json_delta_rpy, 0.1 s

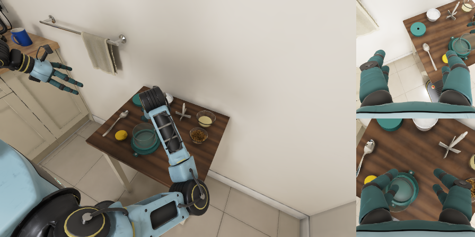R 518 -87 139, 40 26 -88, 52 -85 -1, 67, tips 19 -41 131, 19 42 131, -19 45 131, -19 -45 131. L 423 253 263, 64 -24 -73, -38 -92 -3, 112, tips 19 66 131, 19 -66 131, -19 -66 131, -19 66 131. Base. Camera 126 -384 679, 59 29 -75, 47 -88 3

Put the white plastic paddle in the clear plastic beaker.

{"right": {"position": {"x": 20.8, "y": -5.3, "z": 1.5}, "rotation": {"roll": 0.1, "pitch": -0.2, "yaw": 0.1}, "grip": 0.41, "thumb": {"thumb_x": 0.0, "thumb_y": 2.8, "thumb_z": 0.3}, "index": {"index_x": 0.0, "index_y": -2.6, "index_z": 0.3}, "middle": {"middle_x": 0.0, "middle_y": -1.8, "middle_z": 0.2}, "ring": {"ring_x": 0.0, "ring_y": 2.0, "ring_z": 0.2}}}
